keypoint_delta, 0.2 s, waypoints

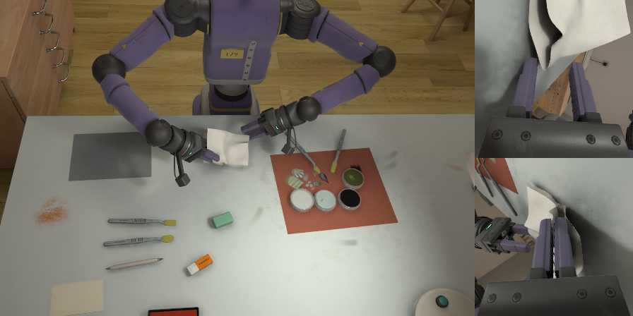R 22 917 602, 76 64 7, -64 77 -5, 2. L 117 924 698, -85 51 -12, -51 -86 -4, 31. Camera 958, 8 83 55, 100 -9 0

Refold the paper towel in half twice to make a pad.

R500500501497504498503497498 L519493461497494501501503501
